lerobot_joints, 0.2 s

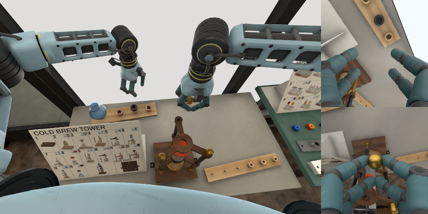R joints 103 32 -98 116 -82 84 -12, 384 -61 384, 1 0 -100, 8 -100 0, 15, tips 18 -14 131, 19 17 131, -19 7 127, -19 -5 127. L joints 92 37 -104 91 -89 77 35, 506 162 288, -1 0 -100, 95 -31 -1, 48, tips 19 32 130, 19 -32 131, -19 -32 132, -19 32 131. Torso joints 831. Base. Camera 123 8 776, 52 6 -85, 11 -99 0
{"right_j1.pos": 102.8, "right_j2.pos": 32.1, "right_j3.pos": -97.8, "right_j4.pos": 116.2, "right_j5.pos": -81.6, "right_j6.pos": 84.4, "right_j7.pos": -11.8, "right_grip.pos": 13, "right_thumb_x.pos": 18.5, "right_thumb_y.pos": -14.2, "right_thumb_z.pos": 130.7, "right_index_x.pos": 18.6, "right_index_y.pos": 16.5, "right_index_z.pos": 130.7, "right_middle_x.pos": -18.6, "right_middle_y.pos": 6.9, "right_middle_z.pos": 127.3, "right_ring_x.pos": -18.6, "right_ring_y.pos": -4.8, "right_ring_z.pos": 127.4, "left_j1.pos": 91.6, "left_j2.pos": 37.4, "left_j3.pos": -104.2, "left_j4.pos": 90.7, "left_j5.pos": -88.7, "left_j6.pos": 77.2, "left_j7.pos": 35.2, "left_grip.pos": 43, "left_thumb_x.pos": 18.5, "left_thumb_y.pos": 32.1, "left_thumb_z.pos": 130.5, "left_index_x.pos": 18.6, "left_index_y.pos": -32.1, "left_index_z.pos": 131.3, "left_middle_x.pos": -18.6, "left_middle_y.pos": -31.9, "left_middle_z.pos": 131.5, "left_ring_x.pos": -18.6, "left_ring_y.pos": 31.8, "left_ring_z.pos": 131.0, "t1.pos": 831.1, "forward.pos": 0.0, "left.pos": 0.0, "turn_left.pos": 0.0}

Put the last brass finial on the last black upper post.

{"right_j1.pos": 104.5, "right_j2.pos": 27.9, "right_j3.pos": -95.2, "right_j4.pos": 121.1, "right_j5.pos": -78.4, "right_j6.pos": 85.1, "right_j7.pos": -2.7, "right_grip.pos": 0, "right_thumb_x.pos": 18.5, "right_thumb_y.pos": -1.2, "right_thumb_z.pos": 125.7, "right_index_x.pos": 18.6, "right_index_y.pos": -4.0, "right_index_z.pos": 121.1, "right_middle_x.pos": -18.6, "right_middle_y.pos": -1.6, "right_middle_z.pos": 123.3, "right_ring_x.pos": -18.6, "right_ring_y.pos": 3.6, "right_ring_z.pos": 123.3, "left_j1.pos": 84.2, "left_j2.pos": 35.5, "left_j3.pos": -106.8, "left_j4.pos": 82.4, "left_j5.pos": -92.4, "left_j6.pos": 69.6, "left_j7.pos": 20.3, "left_grip.pos": 43, "left_thumb_x.pos": 18.5, "left_thumb_y.pos": 32.4, "left_thumb_z.pos": 130.5, "left_index_x.pos": 18.6, "left_index_y.pos": -32.1, "left_index_z.pos": 131.3, "left_middle_x.pos": -18.6, "left_middle_y.pos": -31.9, "left_middle_z.pos": 131.5, "left_ring_x.pos": -18.6, "left_ring_y.pos": 31.6, "left_ring_z.pos": 131.2, "t1.pos": 831.0, "forward.pos": 0.1, "left.pos": 0.0, "turn_left.pos": 0.0}
